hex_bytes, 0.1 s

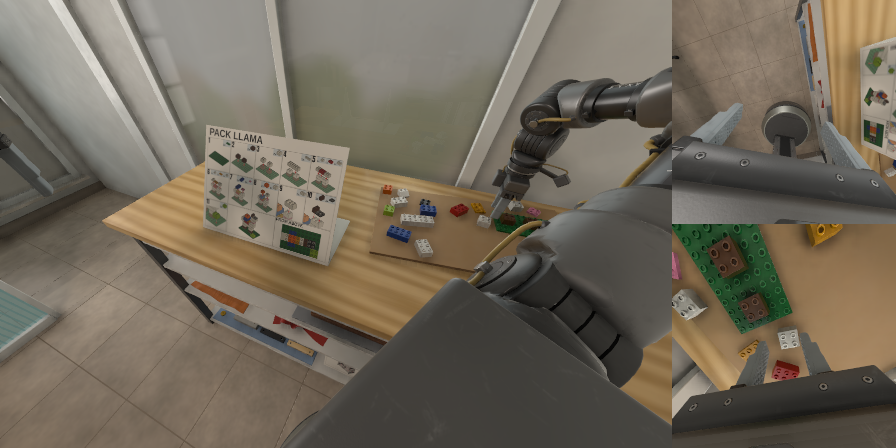R 472 418 513, 0 100 0, -48 0 -88, 45. L -484 186 243, 0 100 0, 78 0 63, 110. Base. Head -39 43. Camera 489, 0 68 73, 100 0 0

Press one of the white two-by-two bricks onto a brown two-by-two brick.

7F380A7F9800800800986800800800800800800000800800800800800
